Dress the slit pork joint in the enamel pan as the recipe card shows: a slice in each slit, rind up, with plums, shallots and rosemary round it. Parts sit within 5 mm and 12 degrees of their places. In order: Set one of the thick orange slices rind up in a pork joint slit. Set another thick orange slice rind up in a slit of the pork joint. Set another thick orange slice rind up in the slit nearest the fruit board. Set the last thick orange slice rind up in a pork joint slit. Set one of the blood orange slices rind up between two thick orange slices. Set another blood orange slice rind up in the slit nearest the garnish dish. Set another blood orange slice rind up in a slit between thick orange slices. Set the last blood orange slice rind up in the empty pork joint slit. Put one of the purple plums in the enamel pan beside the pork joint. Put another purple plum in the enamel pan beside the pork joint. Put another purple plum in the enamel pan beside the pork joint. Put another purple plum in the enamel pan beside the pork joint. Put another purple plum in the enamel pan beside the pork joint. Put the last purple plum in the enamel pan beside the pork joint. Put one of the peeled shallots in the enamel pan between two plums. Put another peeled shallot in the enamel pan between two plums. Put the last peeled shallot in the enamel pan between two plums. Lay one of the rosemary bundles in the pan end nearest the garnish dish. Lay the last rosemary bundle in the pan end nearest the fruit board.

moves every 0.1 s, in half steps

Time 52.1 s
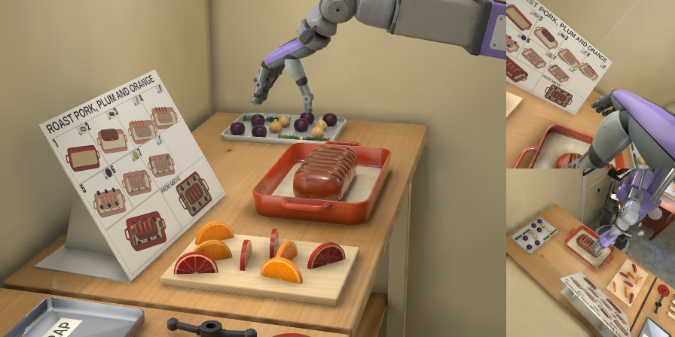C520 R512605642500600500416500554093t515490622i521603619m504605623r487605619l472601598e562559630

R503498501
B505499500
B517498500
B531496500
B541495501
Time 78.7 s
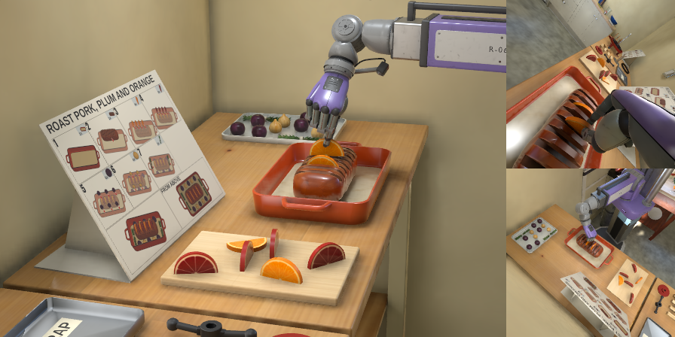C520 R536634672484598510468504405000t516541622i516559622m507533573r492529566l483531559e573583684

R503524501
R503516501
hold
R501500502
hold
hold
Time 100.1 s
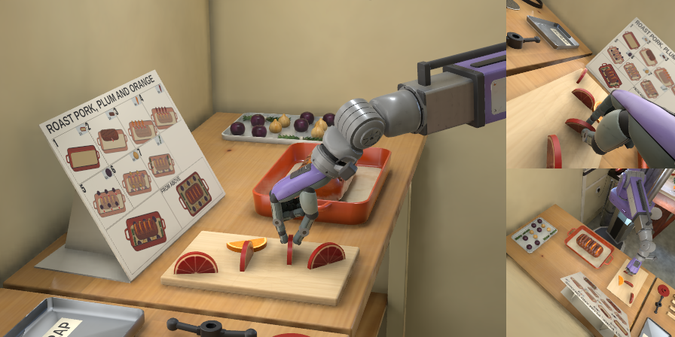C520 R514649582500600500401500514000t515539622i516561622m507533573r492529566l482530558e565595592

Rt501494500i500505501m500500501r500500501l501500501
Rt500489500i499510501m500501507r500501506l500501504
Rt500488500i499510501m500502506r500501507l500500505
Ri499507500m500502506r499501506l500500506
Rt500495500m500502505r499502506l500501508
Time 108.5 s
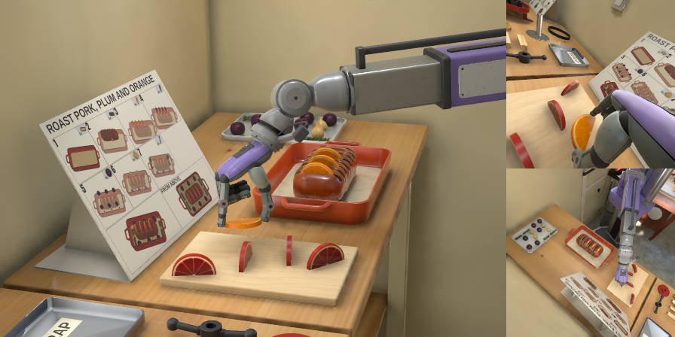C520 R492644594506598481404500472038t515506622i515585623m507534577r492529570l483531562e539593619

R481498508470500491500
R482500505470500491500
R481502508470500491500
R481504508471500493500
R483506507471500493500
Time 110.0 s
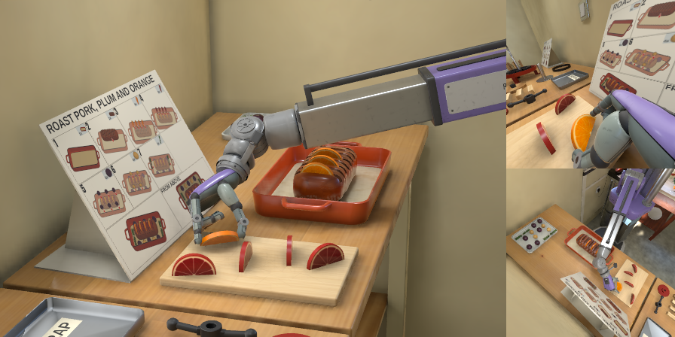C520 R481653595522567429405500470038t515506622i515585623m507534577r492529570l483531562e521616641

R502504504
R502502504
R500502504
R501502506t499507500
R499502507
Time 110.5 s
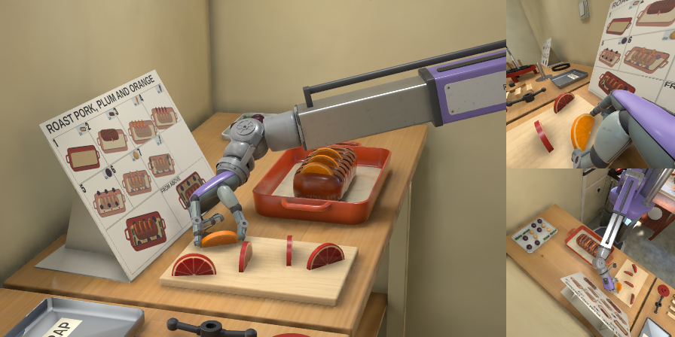C520 R481654595522567429405500470038t516506622i515585623m507534577r492529570l483531562e520617642

R499504507
R501504506
R501502506
R501502506
R499502507
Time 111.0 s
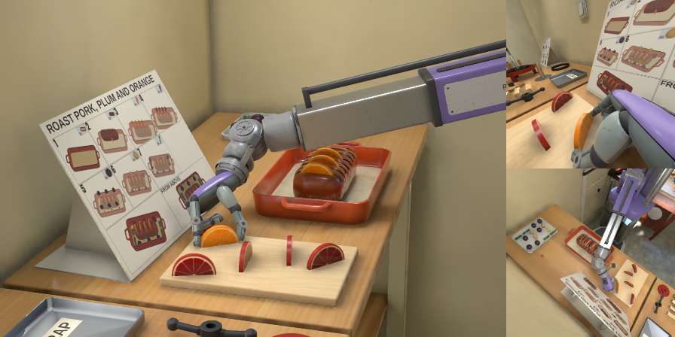C520 R481655597522567429405500470038t516506622i515585623m507534577r492529570l483531562e520618643

R499500507
R499500507
R499500507
R500500509
hold
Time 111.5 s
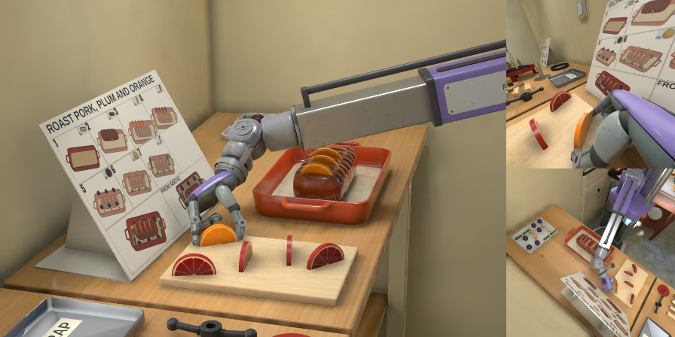C520 R480655598522567429405500470038t517506622i515585623m507534577r492529570l483531562e519618644

hold
Rt496507500
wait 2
Rt498504500i500497500r500500499
Rt500500499i500499500r500500501
Rt500499500i500501500r499500500
R503498501t500499500i500501500r500500499
Rt500499500i500501500r500500499
Rt499499500i500501500
Rt499495500i500505499m500500501r499500500
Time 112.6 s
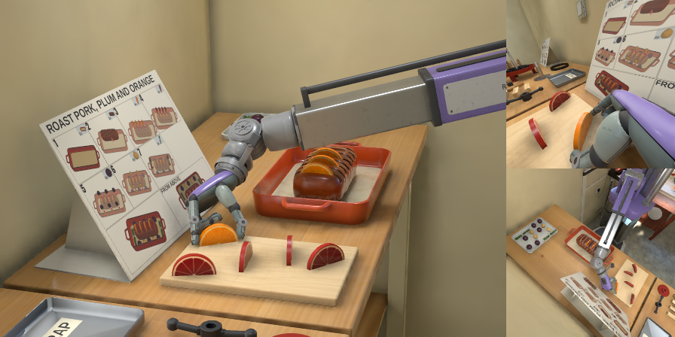C520 R480655598522567429405500470042t517504622i516587623m507534577r492529570l483531562e520618644

Rt498491500i500511498m500501505r500501503l500500502
Rt498489500m500502507
Rt498491499m499502507r500501503l499500502
Rt497494499i500501500m499502505r499501503l500500502
Rr499501504l500500502
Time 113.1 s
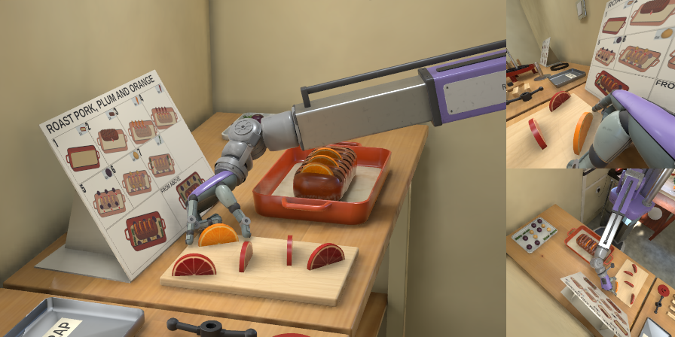C520 R480655598522567429405500470061t516491621i516598620m506536585r491531575l482531564e520618644

Rt498500500m500501502r500501504l500501502
Rt498501500l500501502
Rt498503500r500500501l500501503
Rl500501504
Rt498504501l499501504
Rl499501505
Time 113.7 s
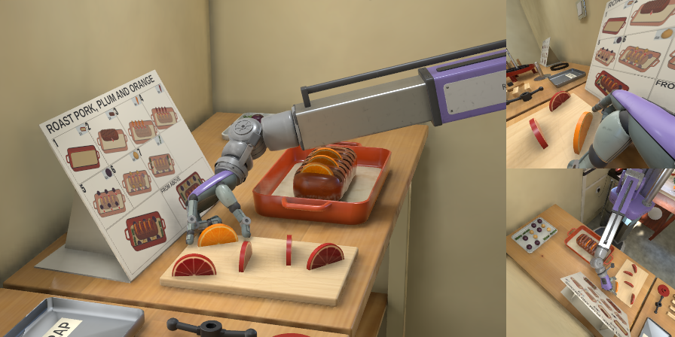C520 R480655598522567429405500470059t515492621i516597620m506537587r491531578l482532569e520618644

Rt498504501
Rl500500502
Rl501500500
Rt497504500l501500499
R501496502
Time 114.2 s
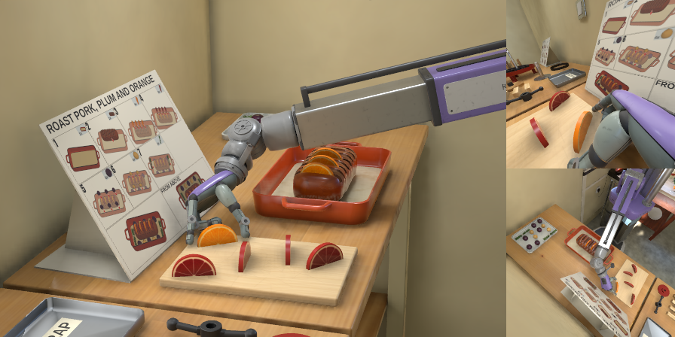C520 R480655598522567429405500470057t516494622i516597620m506537587r491532579l482532571e519618644

R500492504
R499480510
R497468515t499500500
R496454522t502499500
R495444525t502500500
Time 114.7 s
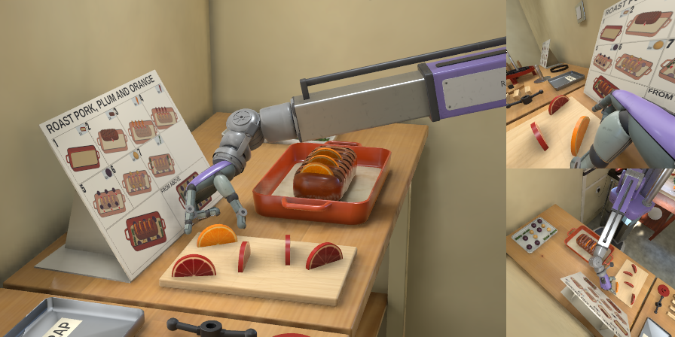C520 R479649601522567429405500470055t513497622i516597620m506537587r491531578l482532571e519613647

R495444525
R496452522
R497468515
hold
hold
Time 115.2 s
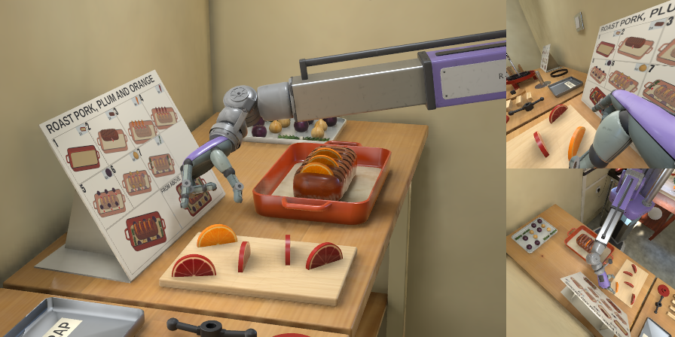C520 R478640606522567429405500470054t515497622i516597620m506537587r491531578l482532571e518605650

hold
R503484501500502500500
R503472501503504501500
R506470499508514502500
R507480496511524503500t501501500i500498500
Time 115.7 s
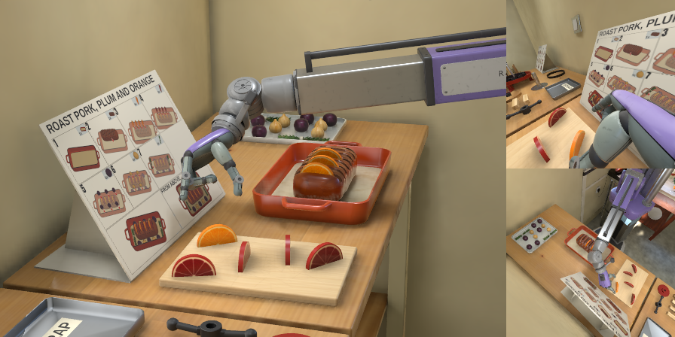C520 R478636605517570430403500476054t515497622i516597621m506537587r491531578l482532571e520601649

R508488493515530503500t501505500i500495501
R508492493517532502500t500508500i499492502
R509492491517532502500t500510500i500495501
R509494491517534502500t500511500i500494501
R508496489519536501500t500509500i500493501
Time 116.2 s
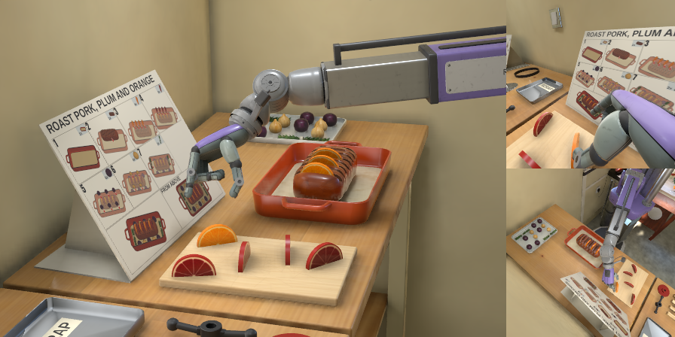C520 R479635604497579439400500505038t515510622i515588622m506537587r491531578l482532571e532596638

R508498489520536498500t500507500i500490501
R509498488520538496500t500505500i500489501
R507498487522540495500t500504500i500489500
R507498487522542495500t500504500i500492500
R507500487521542493500t500505500
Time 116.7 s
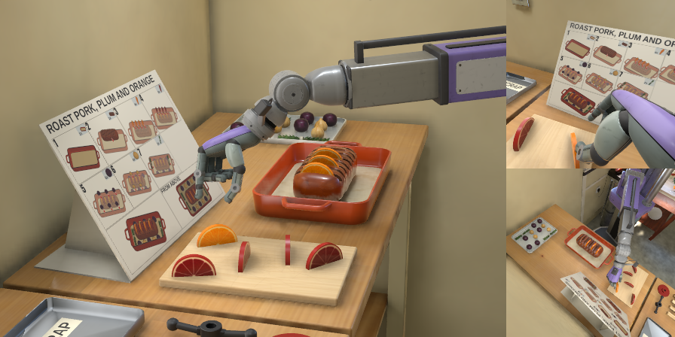C520 R479635601483589457407500538022t515518622i515573623m506537587r491531578l482532571e540591621

R507502487521544489500t500507500i500494500
R504502486522546486500t500507500i500493500
R504502486523550483500t500508500
R504504486523552483500t500504500
R502504487521552480500t500505500
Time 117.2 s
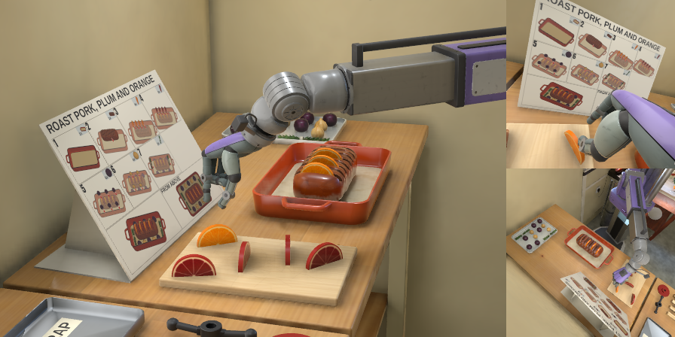C520 R480637598482597482431500572009t515527622i516566623m506537587r491531578l482532571e537588600

R502506487520554478500t500503499i500496499
R503508489516552475500t500505498i500494499m500498496r500499496l501499497
R501508490513550475500t500501500i500501500m500499500r500500499l501500500
R501508493510542476500t500504499i500498500m500499499r500500498l501500499
R502510495507532483500m500499497r500499496l501500498
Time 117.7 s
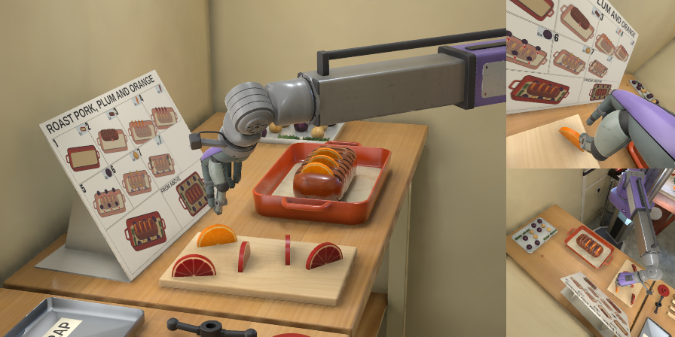C520 R481639596496600498465500594002t515532621i516562622m506535585r491531577l482532569e521587583

R503514496503518489500m500498496l501499496
R503516496501508493500t500497501i500503500m500501502r500500502l500501502
Rr500501503l500501504
Rm500502504
R503498501500500500500i500499500r500500501
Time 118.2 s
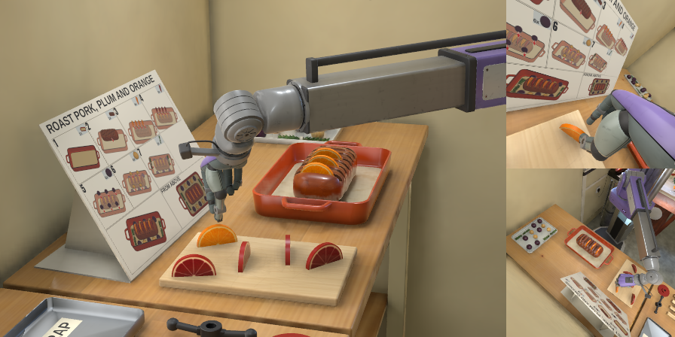C520 R481641596500600499471501596005t515530622i516564622m506536586r491531578l482532570e516590580

hold
Ri500499500
Ri500502500
hold
R501498502
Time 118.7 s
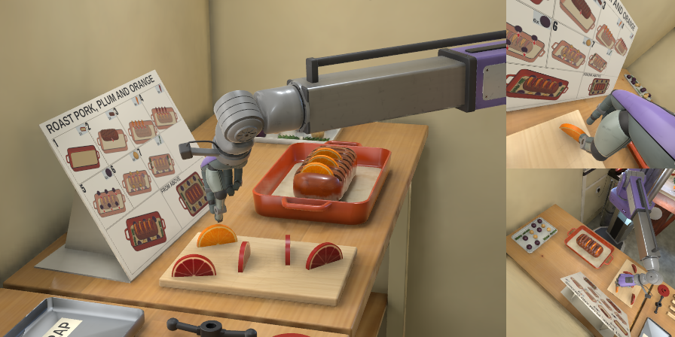C520 R481641596500600499471501596005t515530622i516565622m506536587r491531578l482532570e516590580

Ri499500500
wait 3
R501506502
R500514500502500499500
R500524500
R502528499
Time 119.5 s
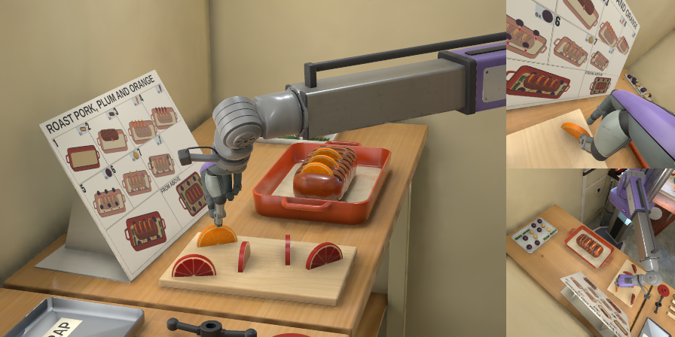C520 R481644596500600500471500596005t515530622i515564622m506536587r491531578l482532570e516592580

R503526501
R501520502
R501510502
hold
hold
Rt500504500i500502500
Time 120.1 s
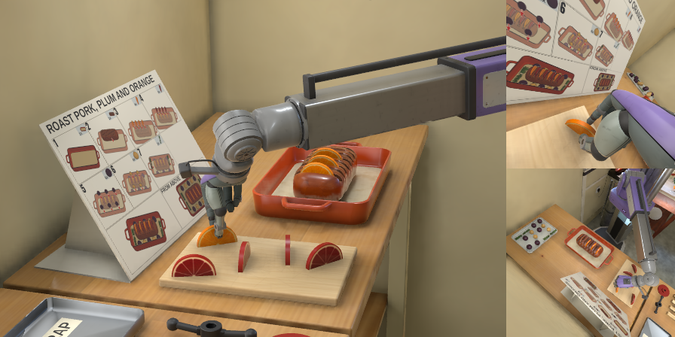C520 R481649596500600500471500596005t515530622i515564622m506536587r491531578l482532570e516596580

Rt500505500i500499500
Rt500505500i501495500
Rt500504500
Rt499500500i500499500
Rt500507498i500499499m500499498r500500498l501500499
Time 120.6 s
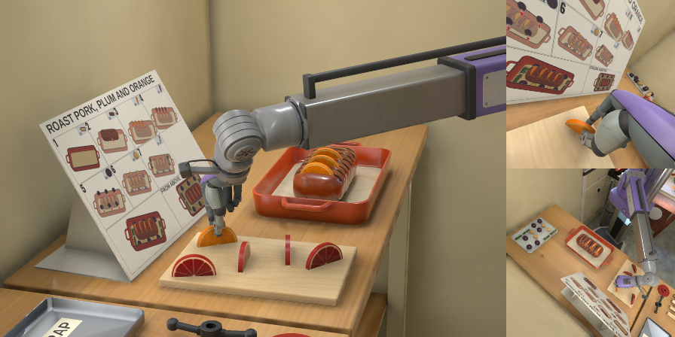C520 R481649596500600500471500596000t515535622i516561622m506536587r491531578l482532570e516596580

Rt500501500i500499500m500500501r500500499l501500500
Ri500499500m500500501
Rt501502499i501495499m500500499r500500498l501500499
Rt501506498i501493499m500498496r500499496l501499496
Ri501493499
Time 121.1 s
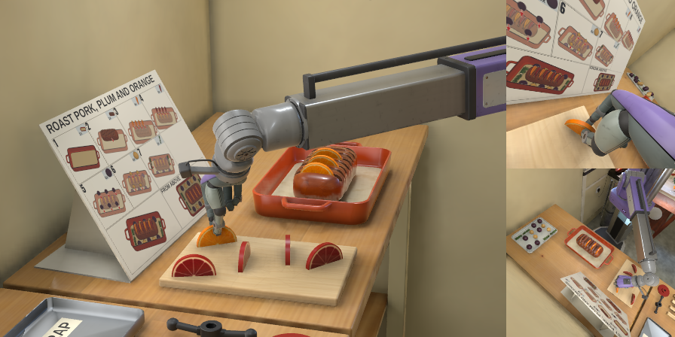C520 R481649596500600500471500596000t516538621i517558621m506536585r492531576l482532568e516596580

Rm500498496r500499496l501499496
Rt500507498i501493498m500498496r500499496l501500496
Rt500506499i500496499m500498496r500499496l501500496
Rt500504499i500497499m501499496r500499496
R503496501t501506498i501496499r500500497l501500500
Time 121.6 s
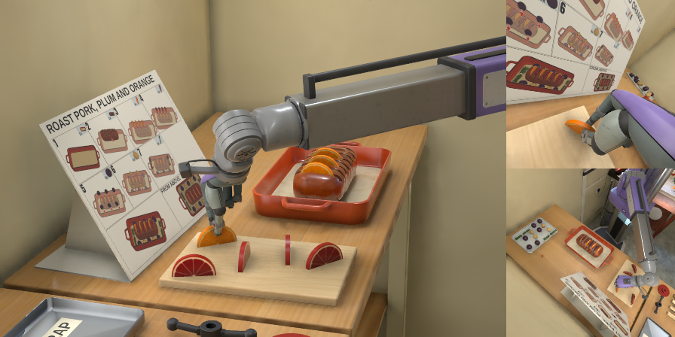C520 R481649596500600500471500596000t515538622i516557621m507533580r492529570l483531562e516596580

R504484503t501507497i501494498m500500497r500500497l501500500
R506466506t501508497m500499496r500500497l501500499
R517444523500502500500i501493498r500500496
R531432545500506500500m500500496l500500499
R551436573500512500500m500500497r500500497
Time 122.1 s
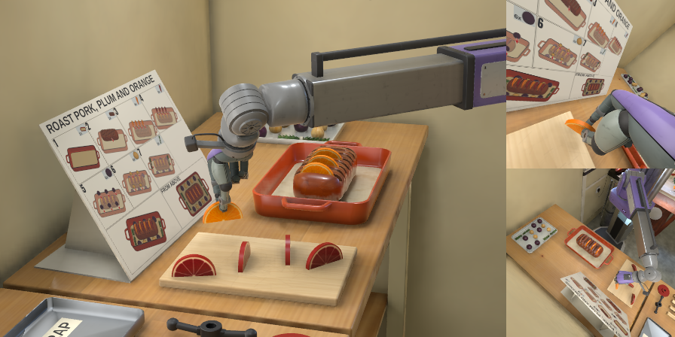C520 R483639600500600500472500596000t516539621i517558621m507533575r492529568l483531560e519588584

R565450595500518500500
R572462609500524500500
R577472613500526500500
R580478614502528499500
R579480612502526499500
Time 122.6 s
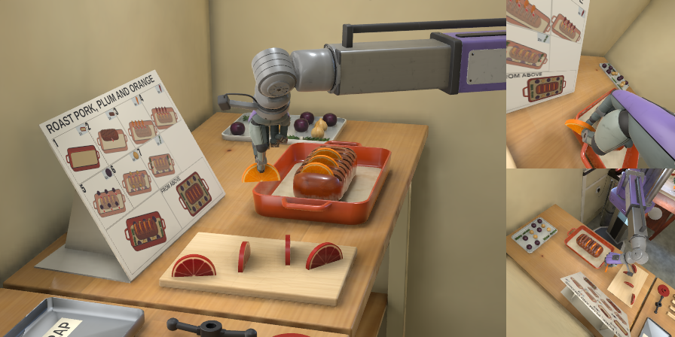C520 R501630626500600500491500600000t515539621i517558621m507533574r492529567l483531559e532580605

R578482615502526499500m500500499r499500497l501500500
R578482615500526500500
R578482615502528499500
R578482615502528499500
R578482615502528499500
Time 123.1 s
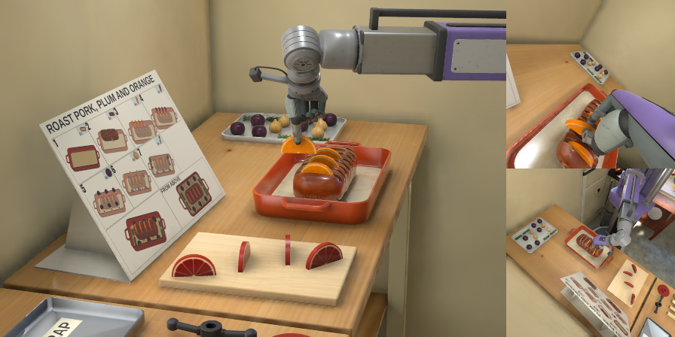C520 R522625657500600500517500599000t515539621i517558621m507533573r492529566l483531559e545577629

R577484613500526500500
R575490609502524499500
R568500600501520497500
R554510578501512497500
R538518557
